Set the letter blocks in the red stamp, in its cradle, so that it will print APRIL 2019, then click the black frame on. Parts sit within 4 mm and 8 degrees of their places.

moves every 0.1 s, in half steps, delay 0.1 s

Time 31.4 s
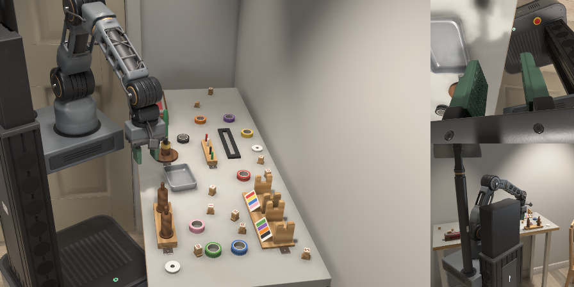C532 R463693537500600499414500449037e414609597

B502500569
B502500573
R501500502 B502500578
B501500581
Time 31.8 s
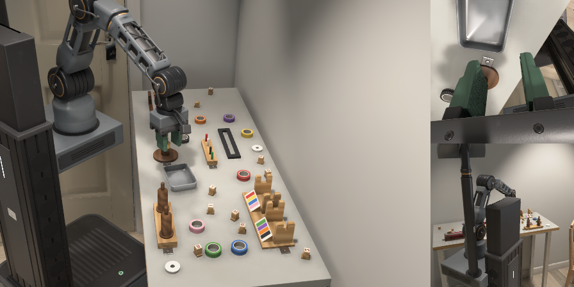C532 R477693555500600499426500433037e418609604

B501500584
B502500586
B502500588
B502500588
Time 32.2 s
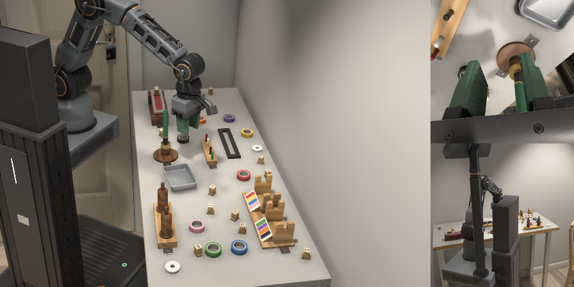C532 R489693581500600500444500417037e419609614

B502500588
B502500588
B502500588
B502500586
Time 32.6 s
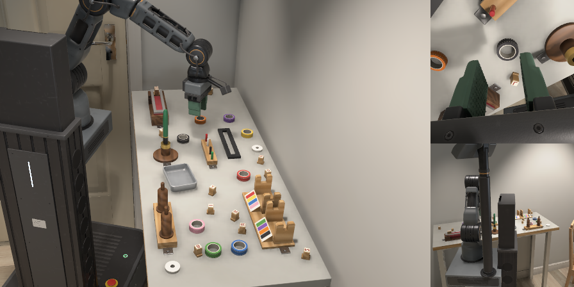C532 R494693611500600499467500406037e418609625

B502500585
B502500583
B502500580
B501500576
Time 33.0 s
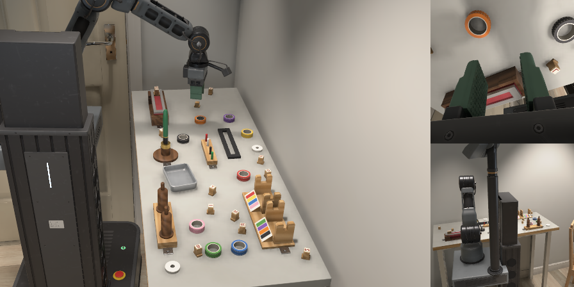C532 R492693639500600500491500400037e415609634

B501500572
B501500567
B502500563
B502500557
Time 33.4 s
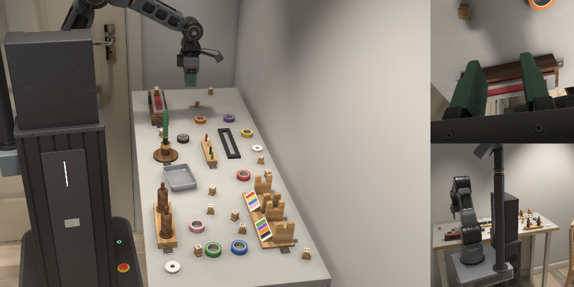C532 R485693663500600500512500401037e411609641

B501500552
B501500546
R501498497 B501500540
B501500533
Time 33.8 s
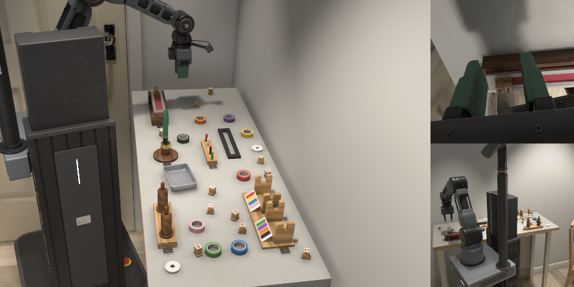C532 R476693679500600500528500404037e406609646

B500500527
B500500520
B500500514
R502500499
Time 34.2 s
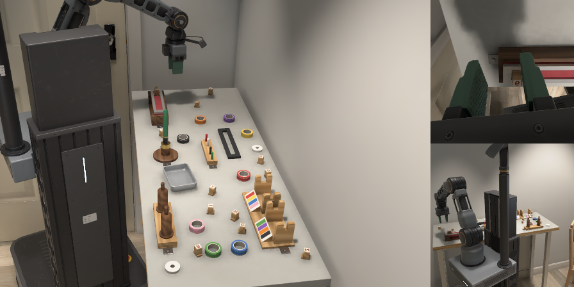C532 R471693686501600500536500407037e404609648

B497500500
B490500494
B480500488
B471501482
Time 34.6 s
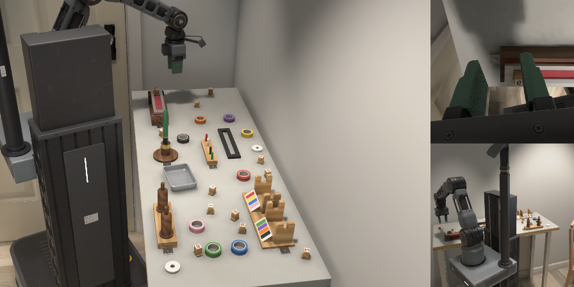C532 R471693686501600500536499407037e404609647

B461501477
B453501474
R501500497 B446501471
B440502467
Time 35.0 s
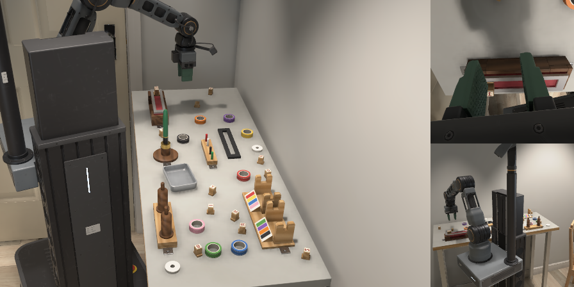C532 R483693667501600500531499405037e414609632

B435502464
B431503464
B430503463
B428503463
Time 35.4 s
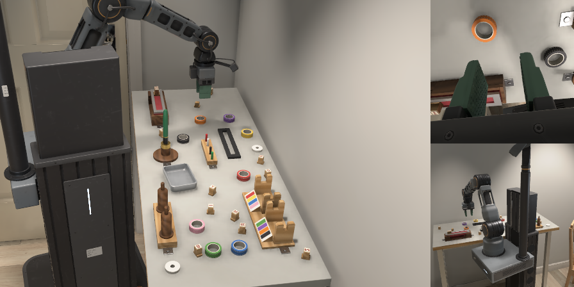C532 R501693633500600500521500402037e428609606

B429502464
B431502465
B435502465
B440502467
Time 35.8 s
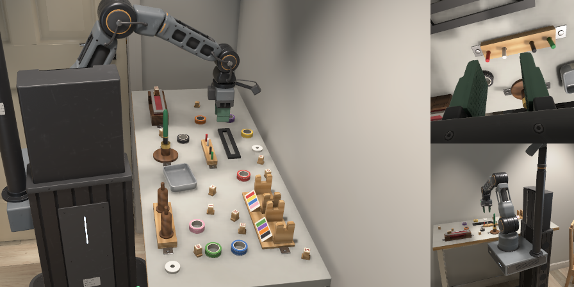C532 R516693594500600500510500401037e441609574

B445502471
B452501476
B461501480
B470501484
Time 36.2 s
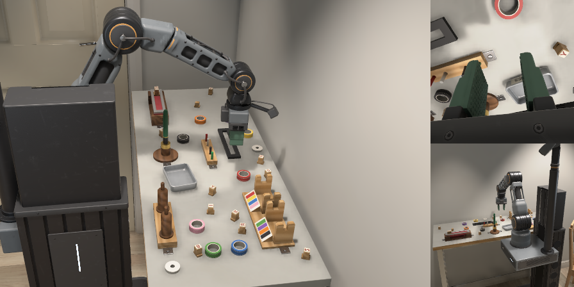C532 R525693561500600500501500400037e448609549

R499500503500500500500 B479501488
R499500503 B488501495
hold
hold
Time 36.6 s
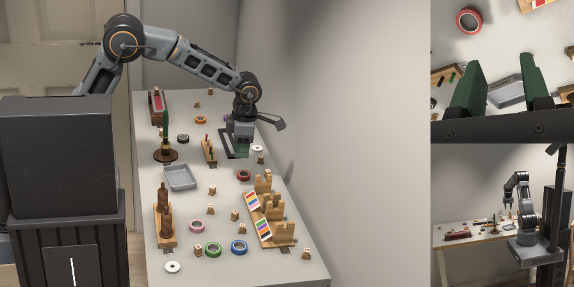C532 R528693547500600500498500400037e451609538

hold
hold
R514494509500496500500 B500500500
R529488521500490500500
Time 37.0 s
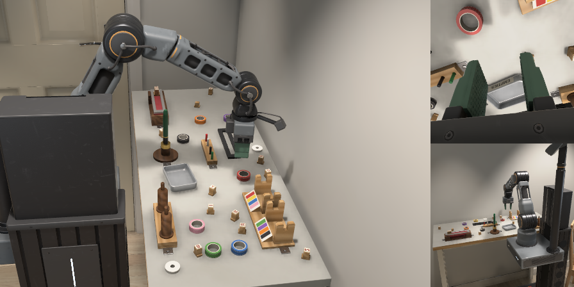C532 R527693548500600500498500400037e451609538

R552492536500482500500
R569502548500474500500
R570534549500466500500
R560568543500462500500
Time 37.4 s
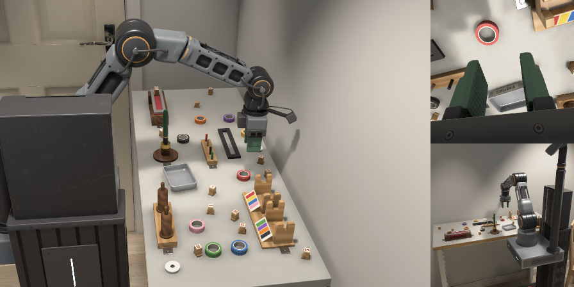C532 R538691555500600500510500401037e459614541

R541588528500464500500
R523588513500470500500
R507570505502480499500
R501548502502488499500
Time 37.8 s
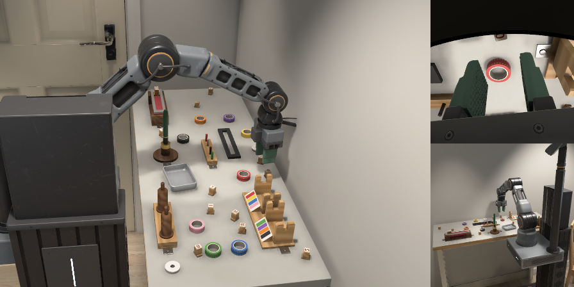C532 R547709561499600500536500407037e472626546

R500524500
hold
hold
hold
hold
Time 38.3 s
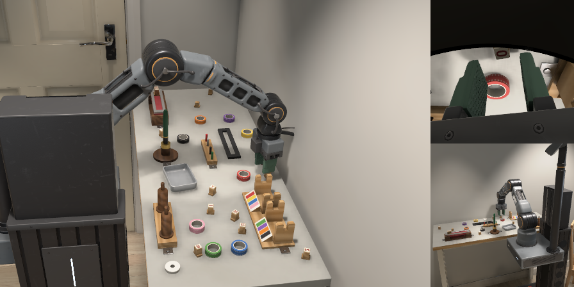C532 R547714561500600500539500408037e473627546

R499516498499502498488
R498530496
R499532498
R499524498
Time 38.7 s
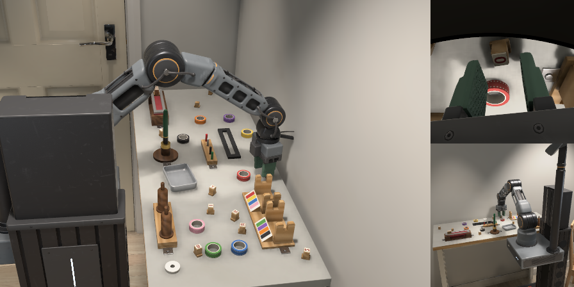C532 R547717561501600500539500408037e474627546

R500514500
hold
R500500500
R500500500500500500474
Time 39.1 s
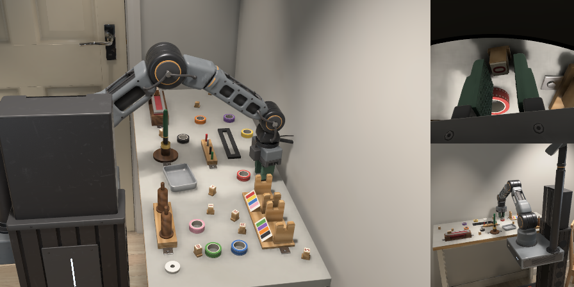C532 R547720561501600500539500408025e475629546

hold
hold
hold
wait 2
R498478501500498500500
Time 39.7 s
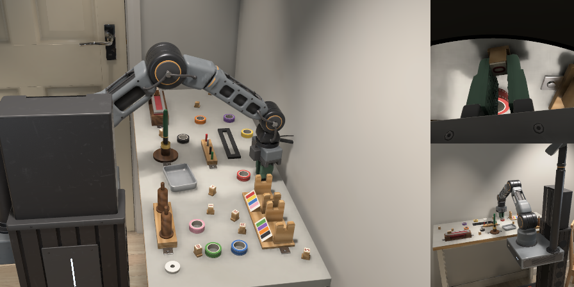C532 R547720561501600500539500408013e475629546

R494454505500494500500
R476430528500486500500
R455422552501478502500
R435432574500472500500
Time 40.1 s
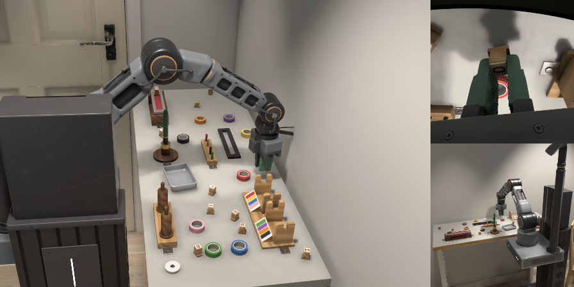C532 R545712563501600500543500410013e471624546

R420450590500468500500
R413470598498466501500
R412480599499464503500
R410490600501462502500
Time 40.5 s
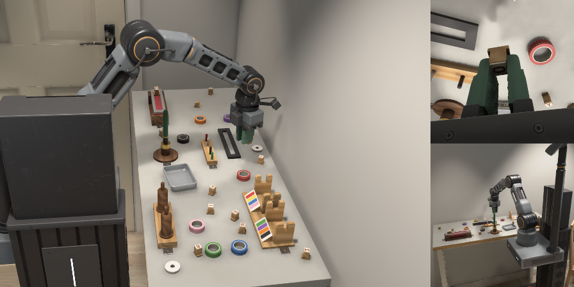C532 R530700581501600500562499422013e458615552

R411494602501460502500
R411498602500458500500
R411502602501458502500
R411502602503458501500
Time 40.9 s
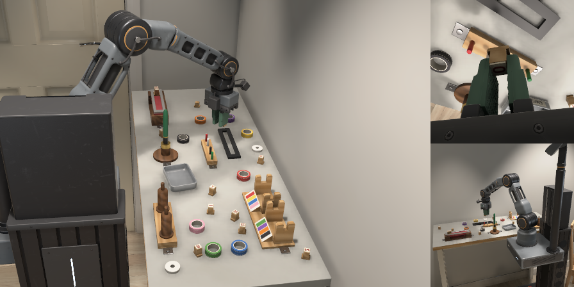C532 R511699602501600499582499443013e449612558

R411502602503458501500
R409500603500458500500
R409500603500460500500
R413502601501462502500
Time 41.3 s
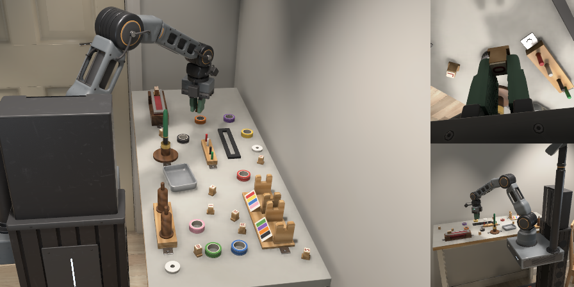C532 R492699623501600500595499470013e443613565

R411502602501462502500
R411502602501464502500
R411504602502466499500
R417506597502470499500
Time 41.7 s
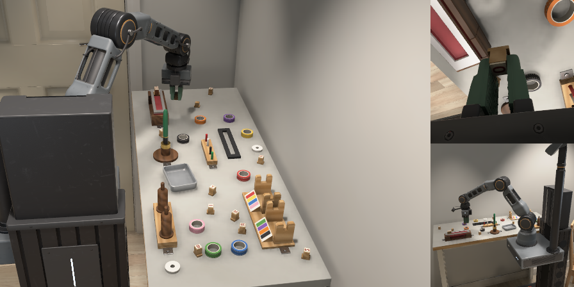C532 R474699645500600500600500497013e437617576

R423508587501474502500
R443512565501482502500
R465514541501490502500
R487510518
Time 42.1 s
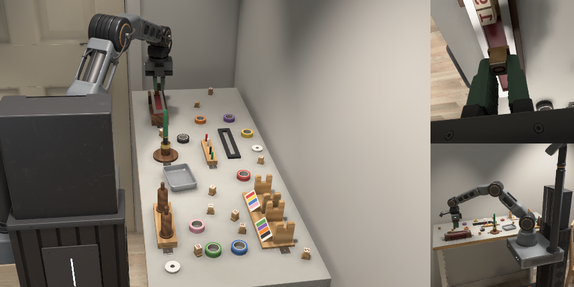C532 R458701663500600500599500516013e433624587

hold
hold
hold
R503506501
R504514500
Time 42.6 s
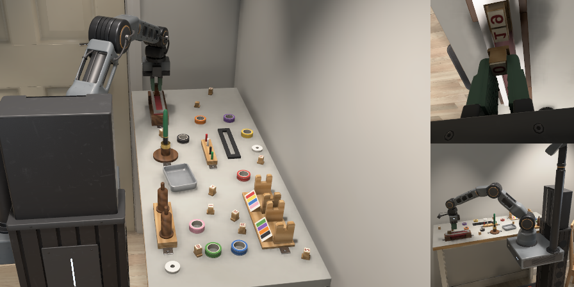C532 R456702665500600501598500518013e432625588

R506520499
R504522500
R503518501
R501514502
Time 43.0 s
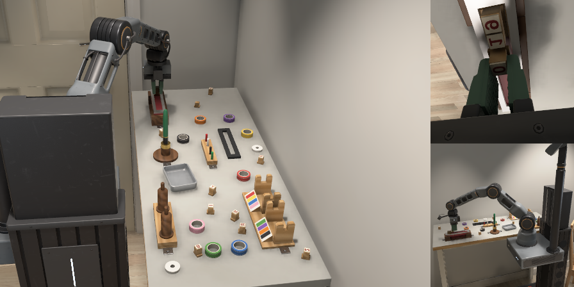C532 R457705665500600500598500518013e433627589

R501512502
R499510503
R499508503
R500508500
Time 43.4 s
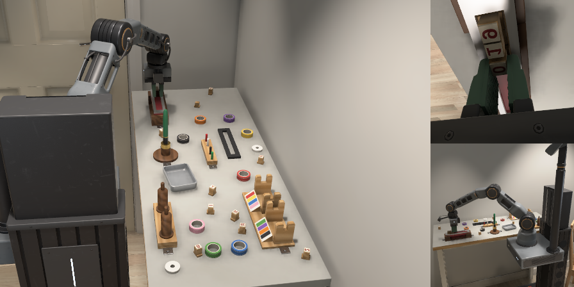C532 R457708666500600501598500518013e433628590

hold
hold
R500500500499498498512
hold
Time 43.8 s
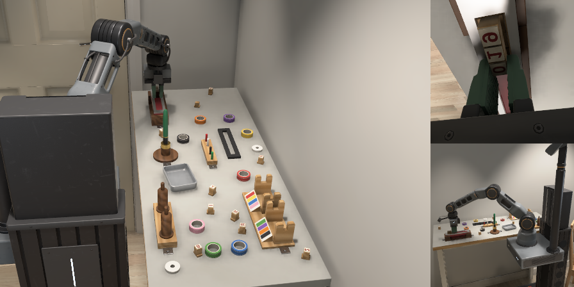C532 R457709666500600501598500518013e433628590

R500500500500500500500
hold
hold
hold
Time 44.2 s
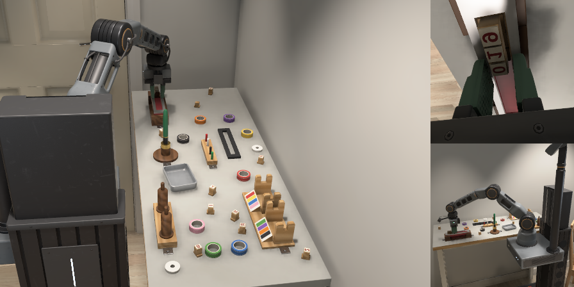C532 R457709665500600500598500518025e433628590

R498496501
R500476500
R504454495
R525438469
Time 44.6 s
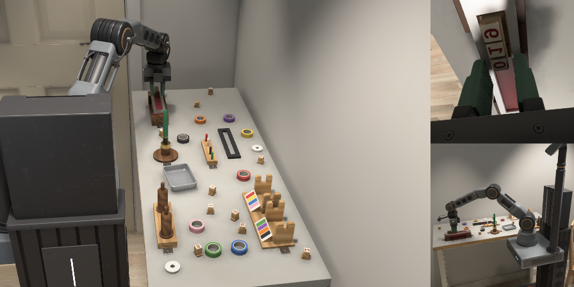C532 R457706666500600501598500518025e433628590

R548436440500502500524
R570450412500504500500
R579472401500506500500
R585490394500506500500
